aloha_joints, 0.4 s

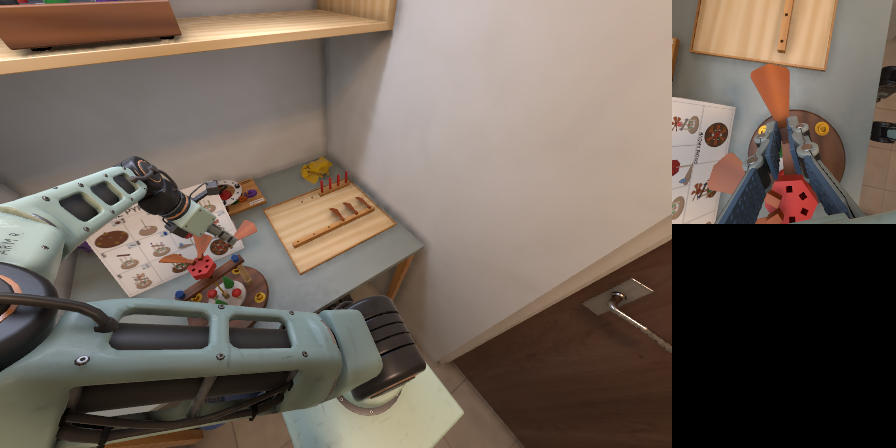R joints -78 50 -73 103 34 57 63, 494 143 279, 15 -30 -94, -91 -41 -1, 11. Torso joints 434. Base. Camera -13 93 789, 56 -35 -74, -53 -85 0
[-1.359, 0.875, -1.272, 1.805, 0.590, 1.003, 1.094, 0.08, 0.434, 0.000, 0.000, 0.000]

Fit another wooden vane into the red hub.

[-1.412, 0.950, -1.294, 1.638, 0.589, 1.209, 1.373, 0.06, 0.434, 0.000, 0.000, 0.000]
